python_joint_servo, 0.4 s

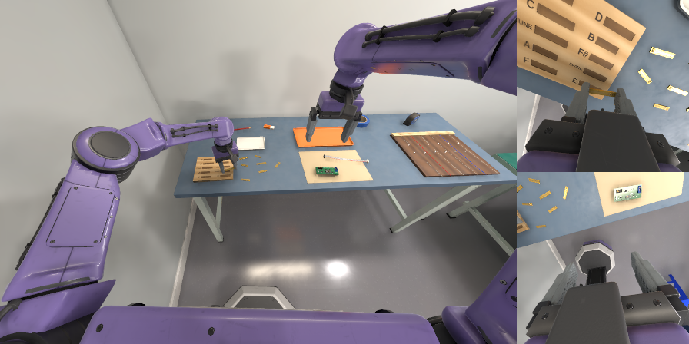R joints 157 3 12 86 17 -85 37, 530 -190 300, 0 0 -100, 0 -100 0, 94. L joints 106 14 45 63 -33 -75 77, 619 143 48, 0 0 -100, 37 -93 0, 45. Torso joints 713. Camera 126 1 624, 63 1 -77, 2 -100 0
right.servo_j([2.740, 0.052, 0.208, 1.503, 0.299, -1.492, 0.647])
right.gripper.move(0.094)
left.servo_j([1.851, 0.243, 0.787, 1.097, -0.572, -1.315, 1.343])
left.gripper.move(0.045)
torso.move(0.713)

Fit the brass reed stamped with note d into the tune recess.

left.servo_j([1.777, 0.376, 0.816, 0.965, -0.594, -1.377, 0.912])
left.gripper.move(0.035)
